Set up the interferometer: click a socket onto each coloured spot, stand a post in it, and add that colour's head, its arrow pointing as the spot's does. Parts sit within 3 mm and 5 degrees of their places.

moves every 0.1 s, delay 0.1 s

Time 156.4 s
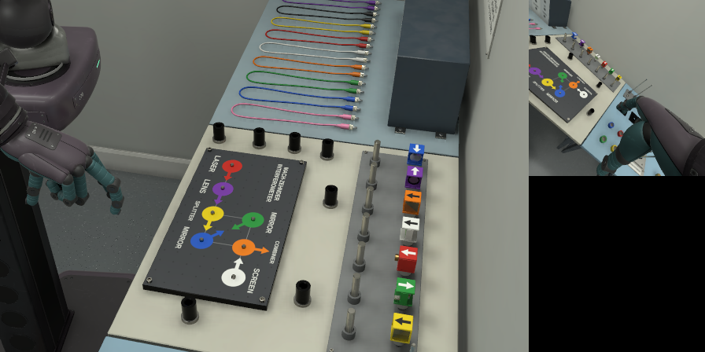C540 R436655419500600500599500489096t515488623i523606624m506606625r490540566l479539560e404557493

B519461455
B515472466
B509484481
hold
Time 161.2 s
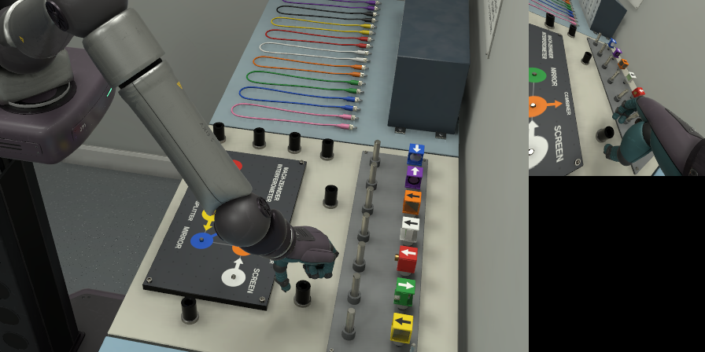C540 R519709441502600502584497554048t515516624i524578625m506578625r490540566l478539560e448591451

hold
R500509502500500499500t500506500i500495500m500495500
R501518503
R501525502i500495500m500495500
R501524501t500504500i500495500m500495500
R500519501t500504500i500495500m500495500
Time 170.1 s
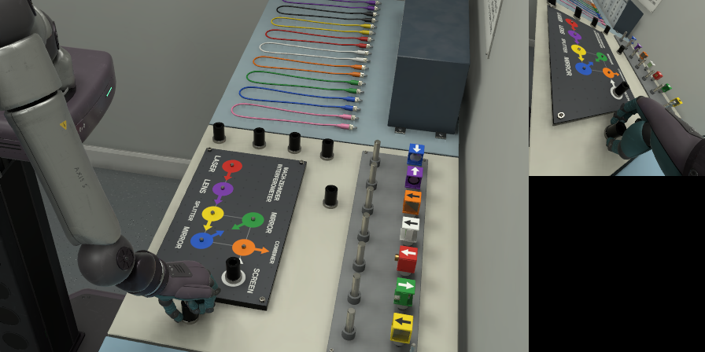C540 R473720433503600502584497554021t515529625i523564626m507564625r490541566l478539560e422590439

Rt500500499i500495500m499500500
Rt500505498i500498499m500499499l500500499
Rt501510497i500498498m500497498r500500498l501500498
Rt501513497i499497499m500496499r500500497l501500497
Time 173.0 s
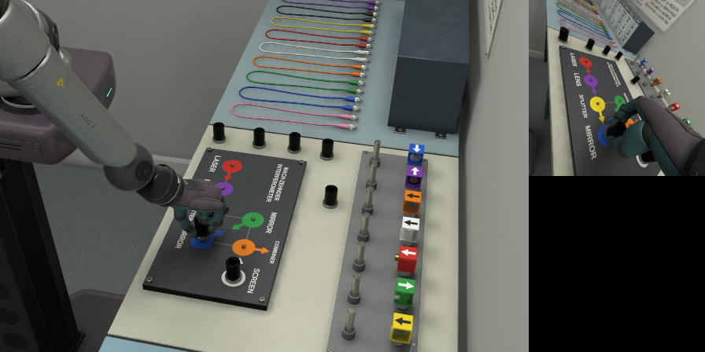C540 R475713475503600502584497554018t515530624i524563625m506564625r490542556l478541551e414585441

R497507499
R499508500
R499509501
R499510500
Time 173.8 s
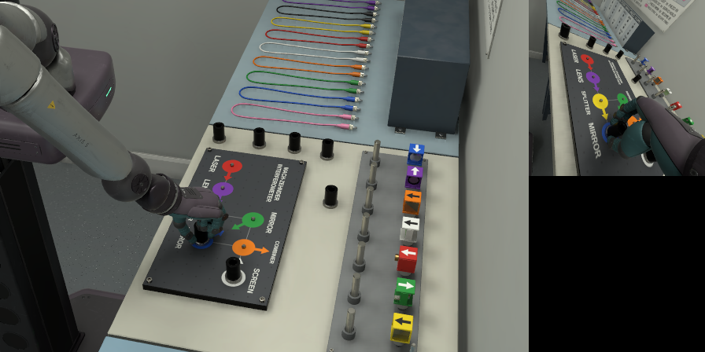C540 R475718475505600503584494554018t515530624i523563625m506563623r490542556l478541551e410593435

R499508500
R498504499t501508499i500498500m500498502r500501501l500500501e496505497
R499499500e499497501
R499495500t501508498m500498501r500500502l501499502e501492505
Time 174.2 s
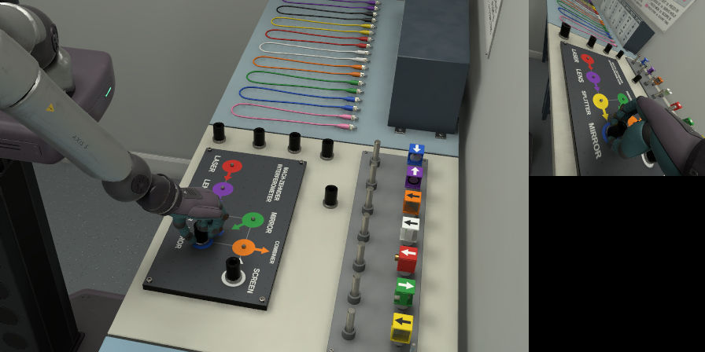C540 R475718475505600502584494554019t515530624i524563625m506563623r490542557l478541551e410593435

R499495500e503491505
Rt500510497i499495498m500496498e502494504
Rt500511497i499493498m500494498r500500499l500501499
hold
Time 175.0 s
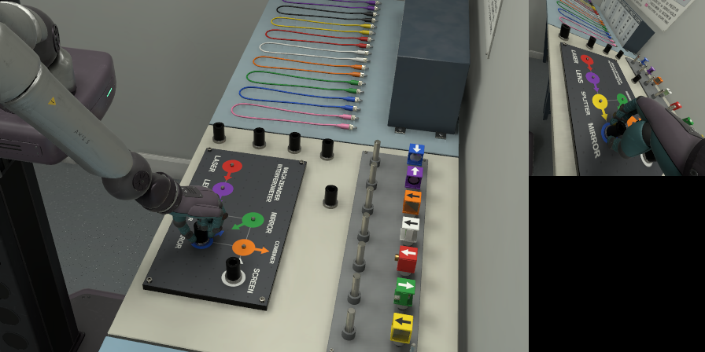C540 R475717474505600503584495554019t515530624i524564626m507564625r490543557l478542552e410591436

R499498500t500497500i500504500m500504500
R499488501t500495500i500505500m500505500
R499477501t500486500i500514500m500514500r500500502l500500502
R500469501t500488500i500512500m500511500l501498505
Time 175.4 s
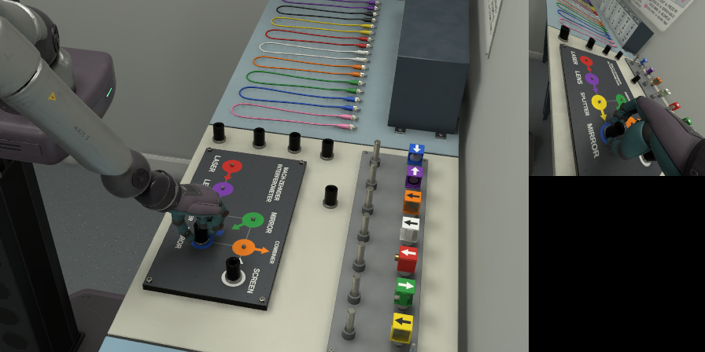C540 R475713474505600503584495554033t515523624i524571626m507571625r490542558l478542552e411586440

R502468502i499508500r500497504l500499503
R509473505r500498504
R518480509r500500503l500500502
R530488515r500501503
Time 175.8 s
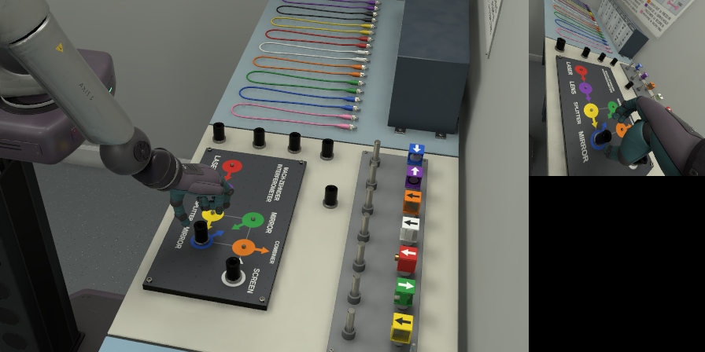C540 R478703476505600502584495554048t515515624i524578626m507578625r490540563l478540556e416574451

R541493520r500500502
R550498524r500500502l500500502e535508502
R555501526r500499501e540512502
R558502527499500500500e544513507
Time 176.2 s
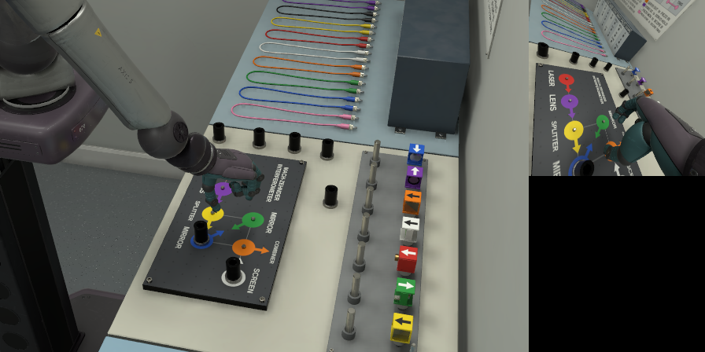C540 R495702484504600503584495554049t515515624i523578626m507578625r490541565l478540559e428576454

R558503527r500500501l501499501e547512514
R558502528e549510522
R558503528500501500500e549509528
R557503527e548510533
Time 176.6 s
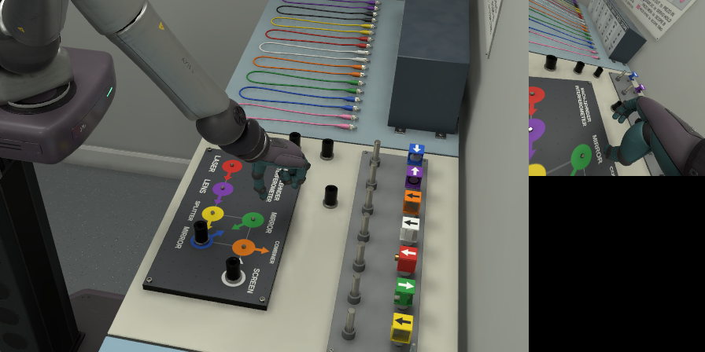C540 R516703493504600502584496554049t515515624i523578626m507578625r490540566l479539560e446579461

R554505526e545512535
R546508522e538514529
R535511517e530516520
R521511509e519515509
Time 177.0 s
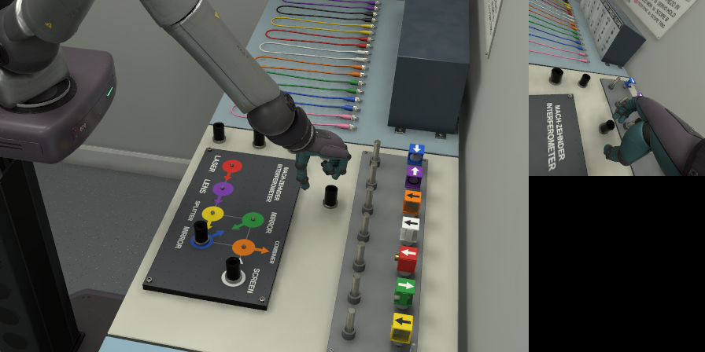C540 R534707502503600502584496553049t515515624i523578626m507578625r490540566l479539560e460584473

R510509504e510512500
R503505501500500500500e504507497
hold
hold
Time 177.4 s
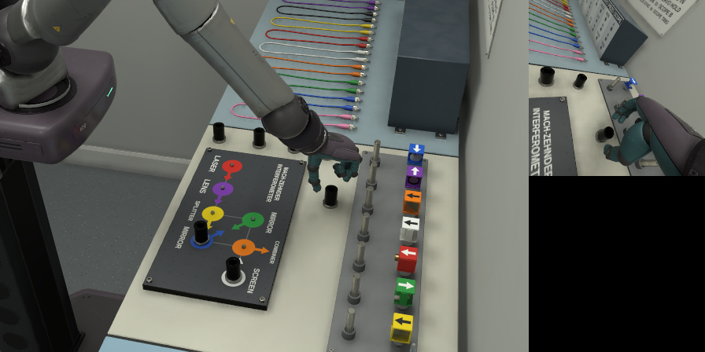C540 R536709503503600502584496553049t515515624i523578626m507578625r490540566l479539560e463587473

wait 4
R498499499
hold
hold
hold
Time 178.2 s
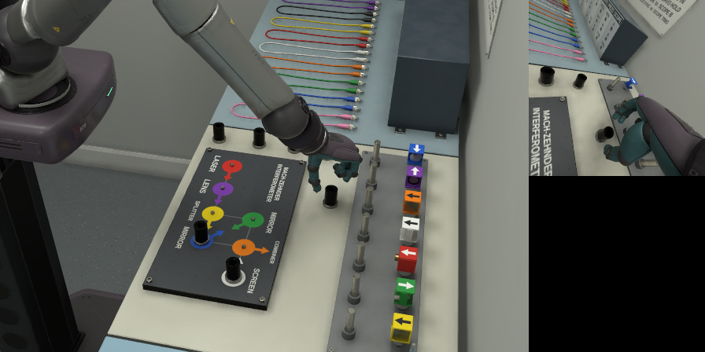C540 R536709503503600502584496553049t515515624i523578626m507578625r490540566l479539560e463587473

R500510500t500505500i500495500m500495500
R501519501
R501526501t500505500i500495500m500495500
R500525500t500504500i500494500m500495500
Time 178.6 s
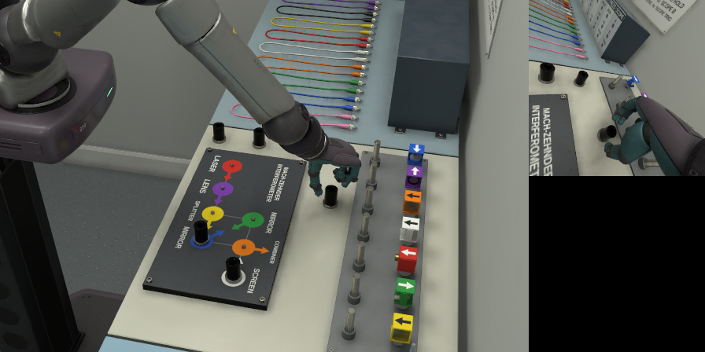C540 R536714503503600502584496554039t515520624i523574626m507573625r490540566l479539560e465592469

R499519500t500504500i500494500m500495500
R499513499t500504500i500494500m500495500
Rt500504500i500494500m500495500
Rt500504500i500494500m500495500
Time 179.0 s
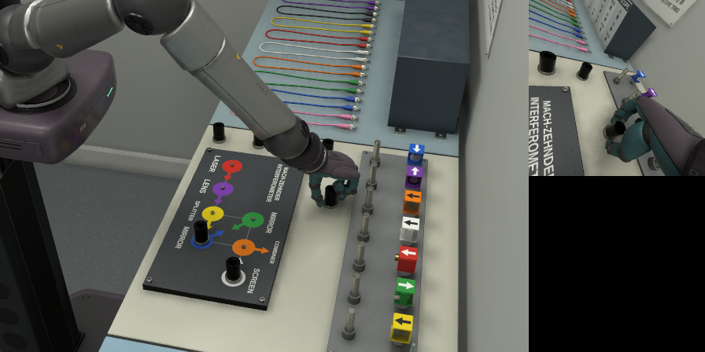C540 R537720503503600502584496554028t515524624i523566626m507567625r490540566l479539560e466598464

Rt500505500i500494500m500495500
Rt500505500i500494500m500495500
Rt499500500i500498500m500495500
Ri500499499m500495500
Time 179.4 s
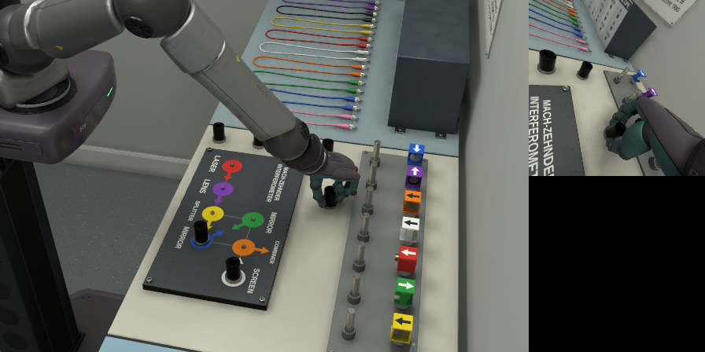C540 R537720503503600502584496553021t515526625i524562626m507561626r490540566l479539560e466598464

Rt501505499i500496499m500499499
Rt501511498i499494499m500499499r500500498l500500498
Rt501513497m500498498r500500497
Ri499494498l501500497
Rt502510498i499493498m499496499r500500497
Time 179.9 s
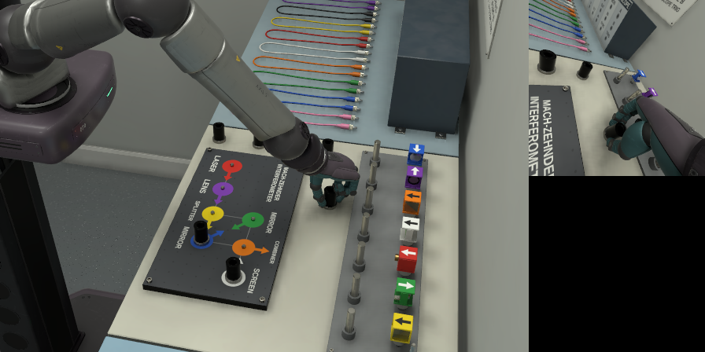C540 R537720503503600502584496553019t514528624i524561626m507561625r490540564l479539558e466598464

R499499500t502510498r500500497l501501497
R497493499r500500497
R495486497t502511497m500496498r500500497l500500498
R488481492r500500497l500500498
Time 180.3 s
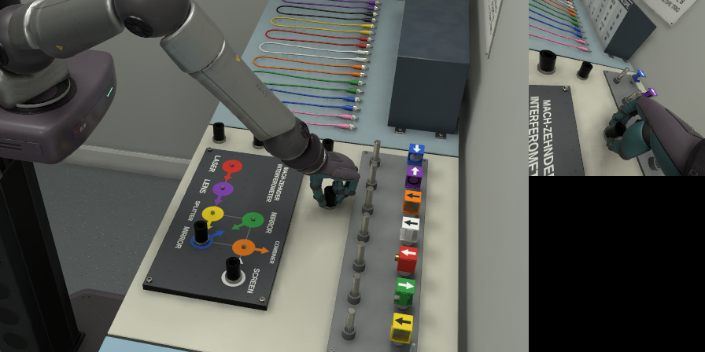C540 R536719503503600502584496554018t515528625i524561626m506561626r490540561l479540555e465596465

R480482486i498492497l500500498
R470485477t502512497r500501497l500501498e474484483
R462488471t502513497m500496498e467486476
R455491465l500501499e462487473
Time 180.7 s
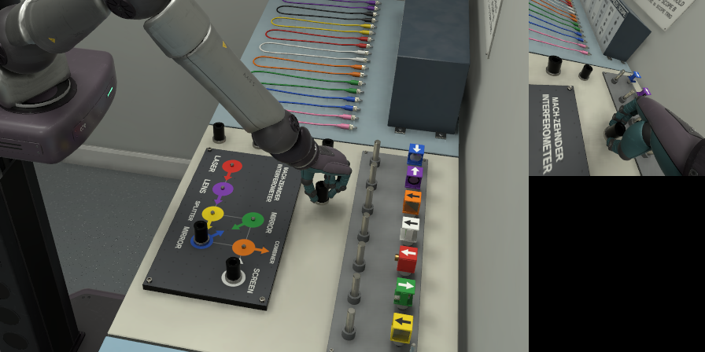C540 R529713497503600502585496553018t515528624i524560626m506561625r490541557l479540552e456590460

R451493463r499501499l500501499e460487475
R450494462500499500500e461487479
R450495463e462487484
R452497464i499491497r500502499
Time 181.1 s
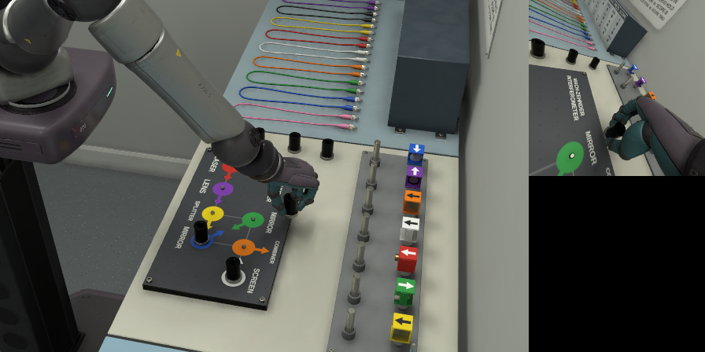C540 R512710483504600502584496554018t515528624i524560626m506561625r490542556l478542551e441585451

R456500467
R464504473
R474508481
R485509489
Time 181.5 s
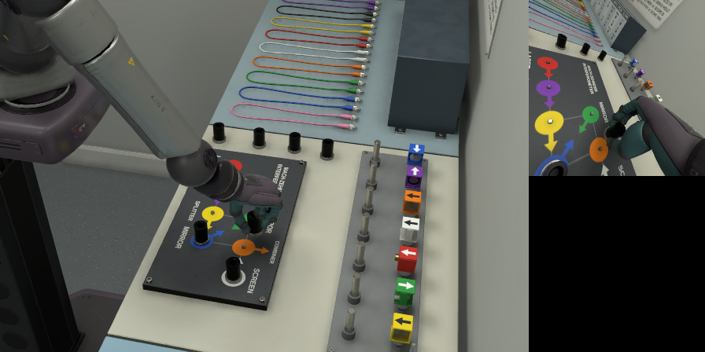C540 R497711472504600502584496554018t515528624i524560626m506561625r490543556l478542551e432583448

R493507495
hold
R498501500
R499500501
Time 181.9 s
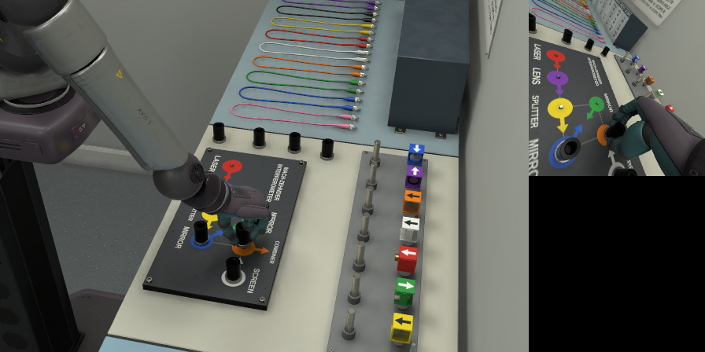C540 R495713470503600502584496554018t515528624i525560626m506561625r490543556l478542551e431585446

R499500501
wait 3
R500502501501500502500
R501504501503500504500
R502506501
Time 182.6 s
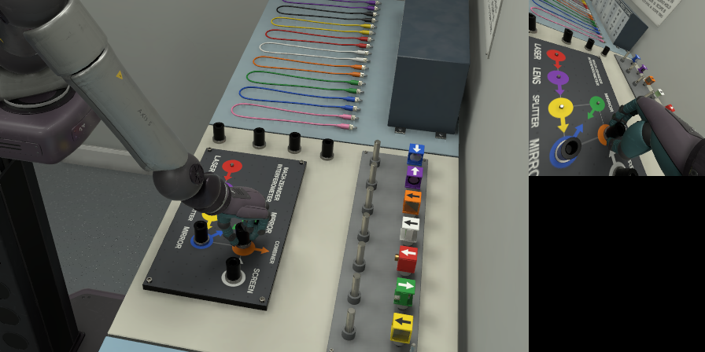C540 R495714470501600503584497554018t515528624i525560626m506561625r490543556l478542551e434585447

R500507501501500502500
R499509501
R499510500
R498512500
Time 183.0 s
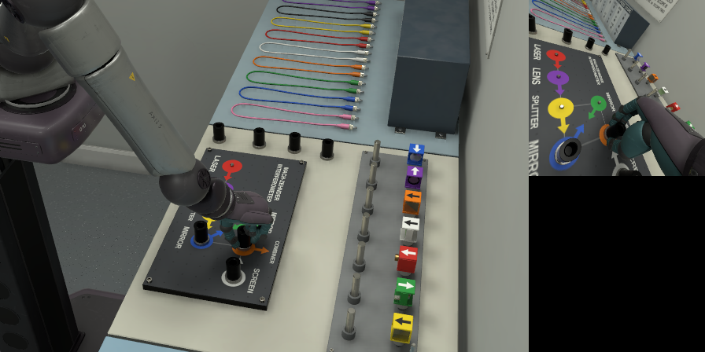C540 R495716470500600505584498554018t515528624i524560626m506560624r490543556l478542551e436587447

R498513500t503513497m500497500
R498513500e498515488
R498513500t501514497i498494498m500496500e498513489
R498509500
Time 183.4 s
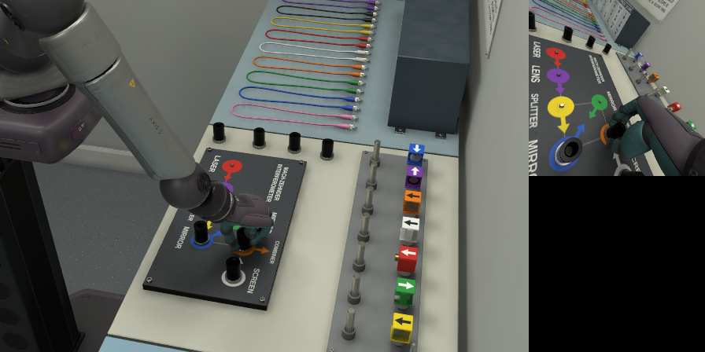C540 R496718471500600505584497554018t515527625i524559625m506559623r490543556l478542551e436588445

R498505500
R498500500
R498496500
R498496500
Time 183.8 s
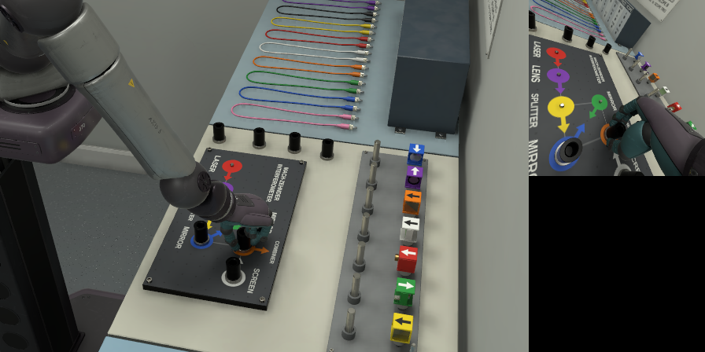C540 R495717470500600504584498554018t515527625i524560625m506560624r490543556l478542551e436587447

hold
R499497500
hold
Ri499491498m500494498
Rt501509498i499493498m500495498
R499499500t500503499i499498499m500498499
Rt500499500i499501500m500501500
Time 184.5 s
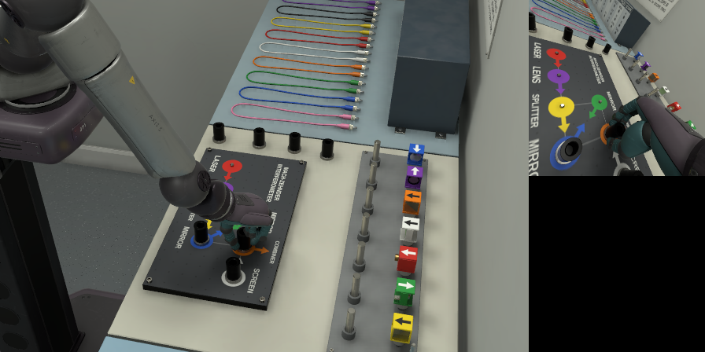C540 R495717470499600504584498554019t515527625i524561626m507561625r490543556l478542551e436587447

Rt500497500i500503500m500503500
R499498500t500495500i500505500m500505500
R499488501t500486500i500519499m500518500r500498504l500498504
R499476501t500490499i500516499m500515500l500499503
R500468502i500510499r500498507l501498506
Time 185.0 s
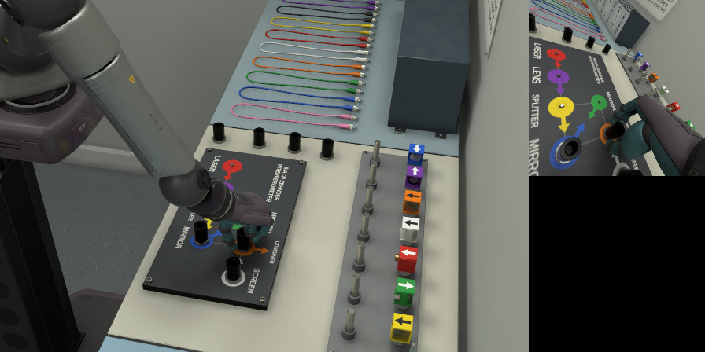C540 R495714470499600504584498554041t515518625i524574626m507573625r490542558l478540553e435583450

R501467504t500499500r500499504e495473525
R505473512r500500504l500500503
R511480521t500501500r500500502l500500502
R519488533r500500502l500500502
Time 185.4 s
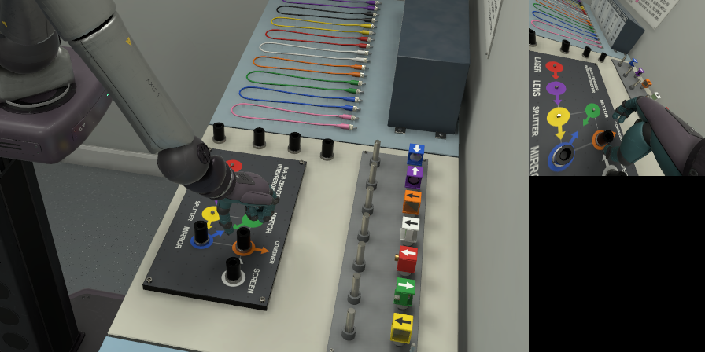C540 R496704473499600504584498554049t515514625i524579625m507578625r490541564l478539558e435575458

R525494543500500499500r500500502
R529499551499500499500e518506505
R531501555r500499501e521512502
R532502557499500499500e524516500
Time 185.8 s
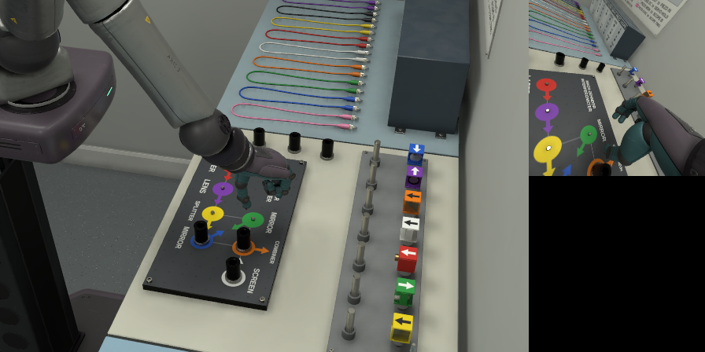C540 R506702488500600504584498554048t515515624i524579625m507578625r490541566l478539559e441576461

R533502557e526519499
R532502557e528524498
R533502557499501498500e530527498
R534502557e532528503
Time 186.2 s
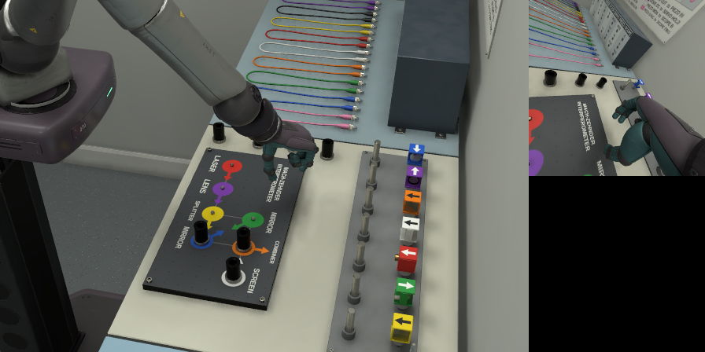C540 R518703509500600503584498554048t515516624i524579625m507578625r490540566l478539559e451583462

R532503557
R532504557499500499500
R531505554
R526508545
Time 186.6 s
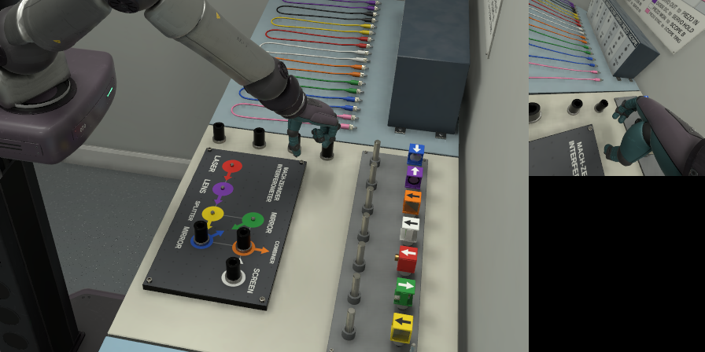C540 R530705529502600501585498553048t515516624i524579625m507578625r490540566l478539559e464592468

R520510534
R512510521
R506508510
R502505503
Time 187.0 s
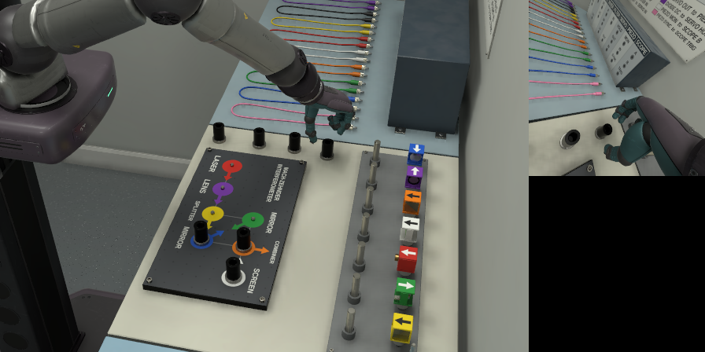C540 R537708541502600501585498553048t515516624i524579625m507578625r490540566l478539559e471599473

hold
hold
hold
R499508500501499499500t500505500i500495500m500495500
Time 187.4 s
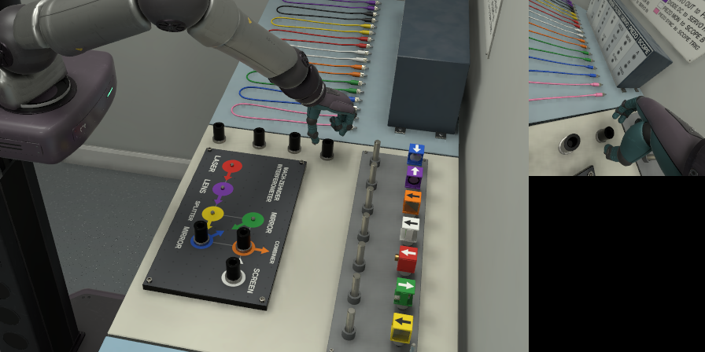C540 R537709541502600501585497553048t515516624i524579625m507578625r490540566l478539559e472600473

R500518501
R500524500i500495500m500495500
R500524500500500499500t500504500i500495500m500495500
R499518500i500495500m500495500
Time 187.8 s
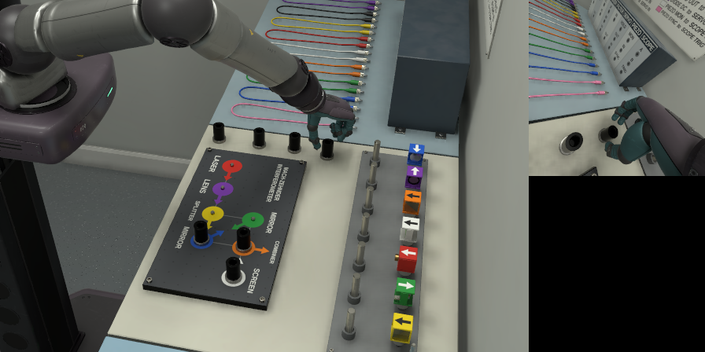C540 R538716542503600502584497554038t515520624i524573625m507573625r490540566l478539559e474609469

R498512500t500504500i500496500m500495500
R499505499t500504500i500496500m500495500
Rt500504500i500496500m500495500
Rt500504500i500496500m500495500
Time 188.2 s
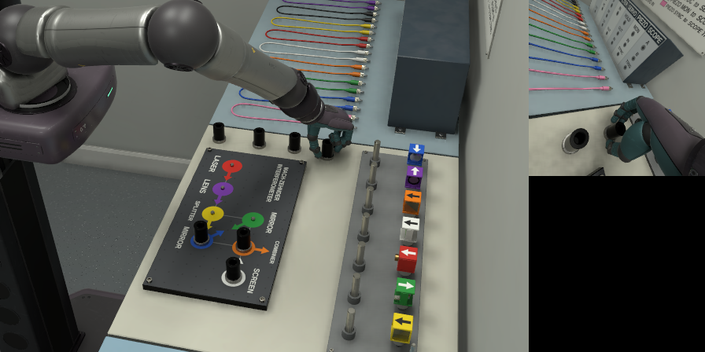C540 R538720542503600502584496554028t515525624i524568625m507567625r490540566l478539559e475613467

Rt500504500i500496500m500495500
Rt500504500i500495500m500495500
Rt500499500i500495500m499500500
Rt500499500i500495500m500501500
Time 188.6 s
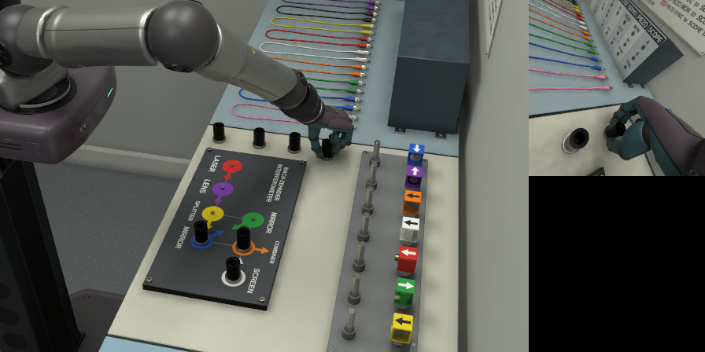C540 R538720542504600502584496554020t515527625i524563625m507562626r490540566l478539559e475613467

Rt500505499i499500500m500497499
Rt501511498i499499499m500495498r500501498l501500498
Rt501510498r500500497
Ri499497499r500500497l501500497
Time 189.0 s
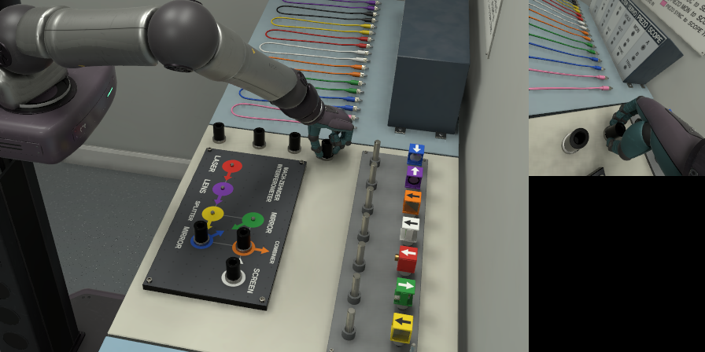C540 R538720542504600502584496554019t515528624i524562625m506562625r490540565l479539558e475613467

R499498500t501509498i499496499r500500497
R498491499m500495499r500500497l500500498
R497482498r500500497l500500498
R493476495m500495498r500500497l500501498
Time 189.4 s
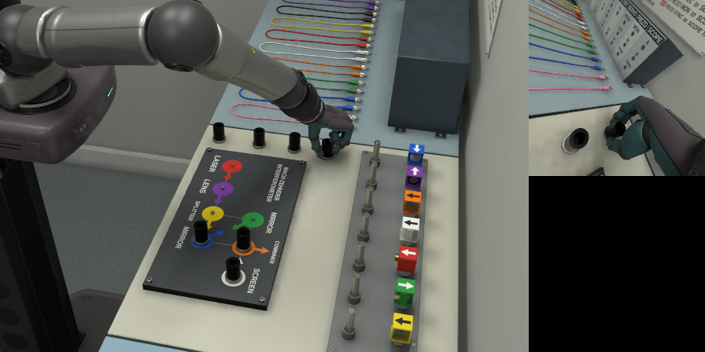C540 R538719542504600502584496554019t515528624i523562625m506562626r490540561l479539556e474610468

R488475492l501501498
R483478487t500511497i500495498m500494497r500501497l500501498
R478482483t500512497l500501498
R473488478
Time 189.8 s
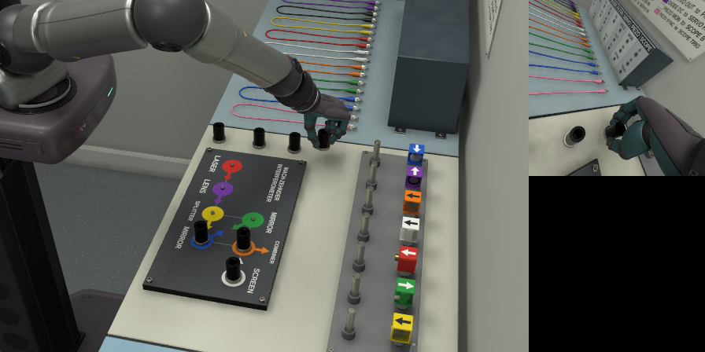C540 R534710538504600502584496554018t515528624i524562625m507561625r490540558l479541553e468602465

R468492473m499494498r499501499l500501499
R461496467i499496499l500501499
R456498464
R452500461r500501499
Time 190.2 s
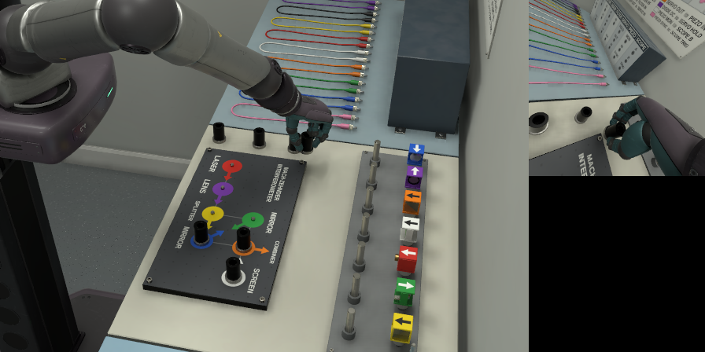C540 R522708528504600502584496554018t515529624i524562625m506561625r490541557l478542551e457601452

R450500460e453496465
R450501460
R450501460
R450501460
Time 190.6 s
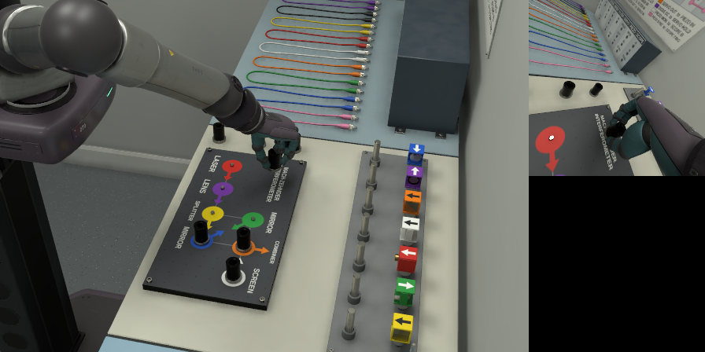C540 R505708514504600502584495554018t515529624i524562625m506561625r490542556l478542551e439600439

R450501460
R453503462
R457506466
R466509473
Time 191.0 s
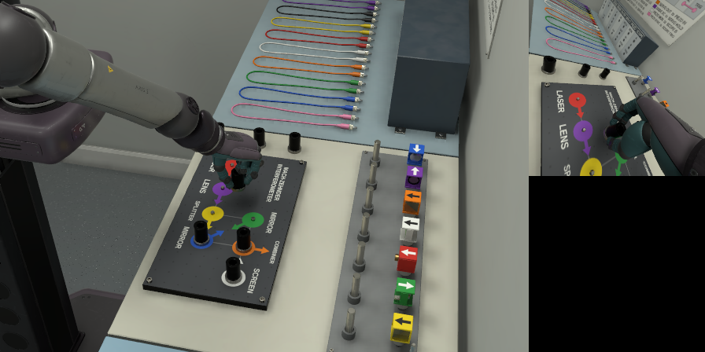C540 R487709499504600502584495554018t515529624i524562625m506561625r490542556l478542551e417598433

R476512481e471509492
R486511490e483513492
R493508496e492512494
R498504499e498507497
